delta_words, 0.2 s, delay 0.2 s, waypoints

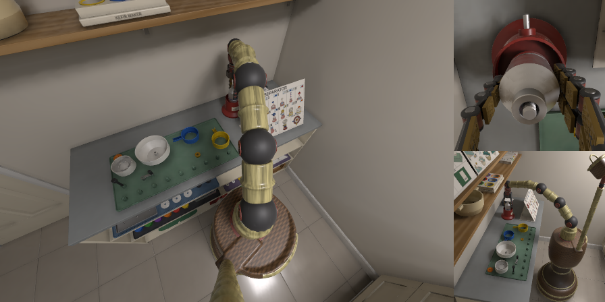R 45 665 872, 0 100 0, 45 0 -89, 66. Base. Camera 821, 0 85 53, 100 0 0

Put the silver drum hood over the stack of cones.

R down 9 open 17 B500500500
